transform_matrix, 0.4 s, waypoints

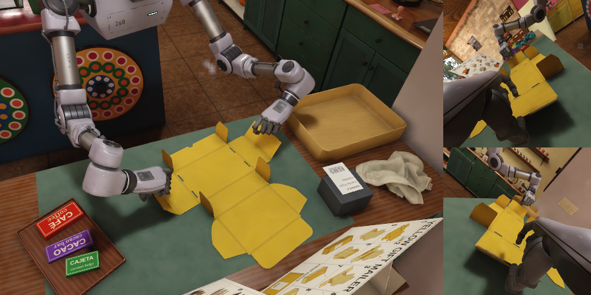R 534 -225 64, 4 25 -97, 10 96 25, 26, tips 16 18 107, 23 73 110, 5 44 74, -11 40 66, -27 38 60. L 543 204 62, 3 -24 -97, -7 97 -24, 26, tips 16 -17 108, 23 -73 110, 5 -44 74, -11 -40 66, -27 -38 60. Base. Camera 1093 -499 888, -51 47 -72, 63 77 5
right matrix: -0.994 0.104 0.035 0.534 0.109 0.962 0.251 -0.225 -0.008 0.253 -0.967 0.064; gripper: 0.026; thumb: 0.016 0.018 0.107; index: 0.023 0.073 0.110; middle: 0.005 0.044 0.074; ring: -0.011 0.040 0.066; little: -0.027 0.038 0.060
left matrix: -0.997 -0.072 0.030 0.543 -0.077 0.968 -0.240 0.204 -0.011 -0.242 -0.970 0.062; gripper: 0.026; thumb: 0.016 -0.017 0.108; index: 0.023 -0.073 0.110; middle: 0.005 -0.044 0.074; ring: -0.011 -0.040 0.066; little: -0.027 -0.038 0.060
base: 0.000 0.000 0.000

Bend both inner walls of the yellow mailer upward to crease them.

right matrix: -0.996 0.084 0.034 0.530 0.090 0.936 0.340 -0.237 -0.004 0.342 -0.940 0.064; gripper: 0.016; thumb: 0.016 0.028 0.107
left matrix: -0.998 -0.056 0.017 0.539 -0.059 0.943 -0.328 0.215 0.002 -0.328 -0.945 0.062; gripper: 0.015; thumb: 0.017 -0.029 0.107
